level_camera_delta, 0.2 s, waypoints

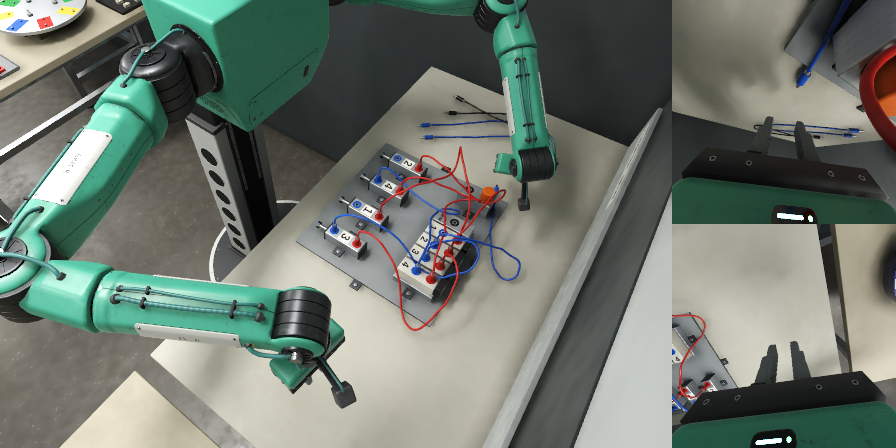R -43 742 218, 2 100 0, -69 1 -72, 20. L 456 877 788, 14 75 64, -97 0 22, 32. Base. Camera 956, 0 82 57, 100 1 0

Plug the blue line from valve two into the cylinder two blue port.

R500500499 L499502498497500501500 B500500500
